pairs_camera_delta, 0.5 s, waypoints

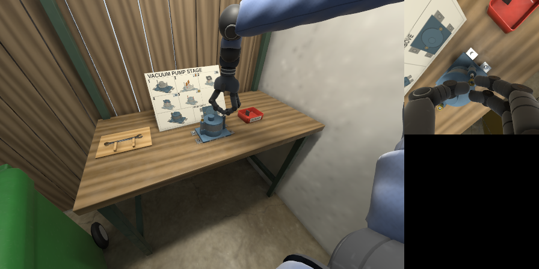R 104 -108 695, -1 78 63, 89 29 -35, 1, tips 0 -15 159, 15 13 161, -15 5 157. Base. Head -13 39. Camera 474, 0 -77 -63

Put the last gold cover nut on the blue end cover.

position x=+2 y=+7 z=+11 rotation rx=+0.1 ry=+0.1 rz=+0.0 grip=-1 thumb thumb_x=+0 thumb_y=+6 thumb_z=-3 index index_x=+0 index_y=-10 index_z=-6 middle middle_x=+0 middle_y=+1 middle_z=+0 | base forward=+0 left=+0 turn_left=+0.0
